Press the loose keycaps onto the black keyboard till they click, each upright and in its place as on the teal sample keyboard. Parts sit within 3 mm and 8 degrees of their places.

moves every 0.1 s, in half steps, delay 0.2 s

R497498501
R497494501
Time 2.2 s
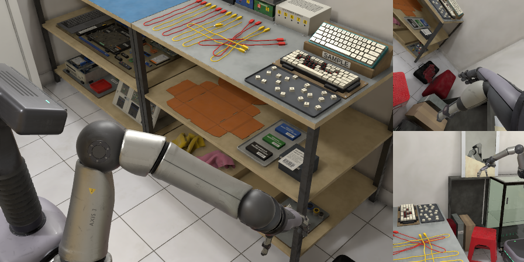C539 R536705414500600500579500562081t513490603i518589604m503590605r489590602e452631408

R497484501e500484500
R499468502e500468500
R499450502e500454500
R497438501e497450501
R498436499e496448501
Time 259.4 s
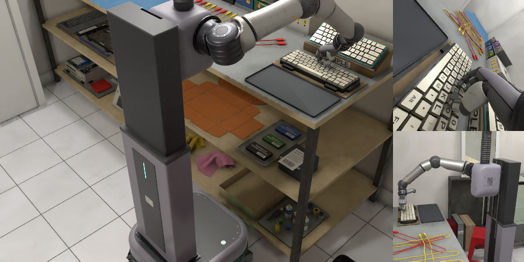C539 R610737640500600500445500583007t514525590i515552590m506536557r492535551e573651592

R501484498t500504501i500497502
R499490497i500496501
Rt500503500
Rt500503500
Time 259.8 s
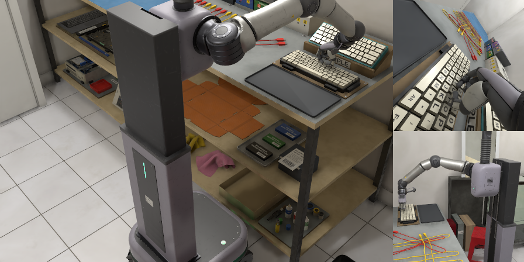C539 R611735640500600500445500583003t514527591i515550592m506536562r492533555e573650591

Rt500501500
Rt500500499i500498499m500500499
Rt500502500i500499500m499500500
Rt500501499i500498499m500500499
Rm500500499r500501499
Rt500501500i500501500m500500501r500500501
R497500501i500501501r500500501
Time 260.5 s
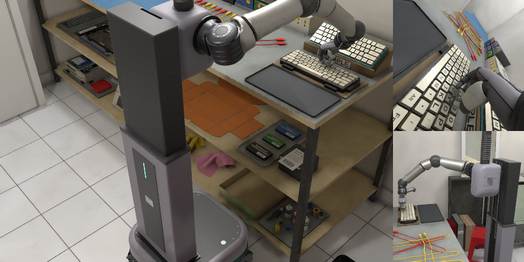C539 R611735640500600500445500583000t514531590i516547591m505536561r492534555e573650591

hold
hold
R497500501
R497502501
hold
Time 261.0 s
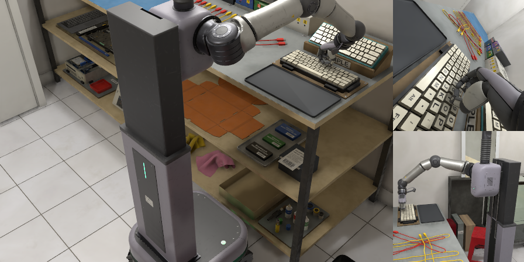C539 R611735640500600500445500583000t515532590i516548592m505536563r492534556e573650591

R496506499
R496512499
R496520499
R498524499
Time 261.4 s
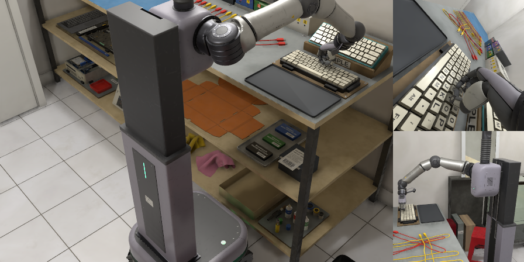C539 R611736640500600500445500583000t515532590i516548592m505536563r492534556e573651592

R499530497
R499536497t500499501
Rt501500501i500500501m500500498r500500499
Rr500500498
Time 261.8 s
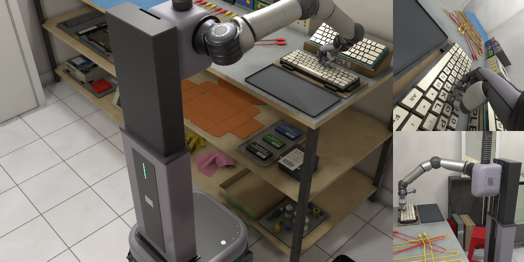C539 R611737640501600501445499583000t514531589i516547590m505536563r492534556e574652592

Rm500500498
Rt500501502m500500498r500500498
hold
R499528497
R499514497t500498503i499503503
R499498497t500493503i498508503m500500502r500500501
R499484497497500501500t500489503i498511503r500500502
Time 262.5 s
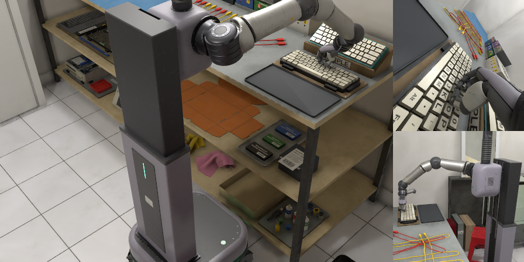C539 R611737640501600501445499583000t514531588i516547589m505536559r492534553e574653592

R499472497497504501500t500488503i498512503e497472490
R498462499500520500500t500490502i499511502m500500502
R499462496500542500500t500497500i500504500m500500501r500500501
R500472494500568500500i500501500
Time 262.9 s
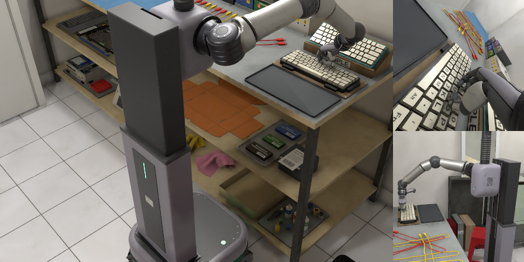C539 R611736640500600500445500584011t514523591i514556591m505536561r492534555e573650592

R503486491500590500500
R504496489500602500500i500499500e485436471
R506498489501606498500e488446468
R506498489501604498500e495458460
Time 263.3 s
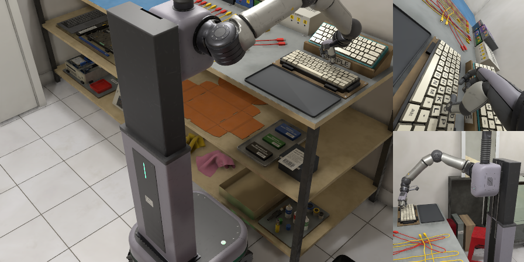C539 R612731639500600500478500598016t514520591i514560592m505536562r492534555e571639588

R504500489498600499500e515482435
R502502490497590501500e539516399
R503496492498578499500e544536401
R503494491498558499500
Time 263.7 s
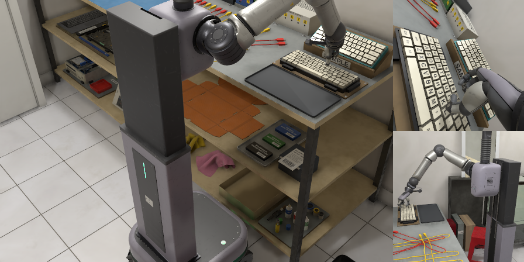C539 R613731637500600500541500591016t514519591i514559592m505536562r492534556e570631581

R505490493499538497500
R501494498501520498500
hold
hold
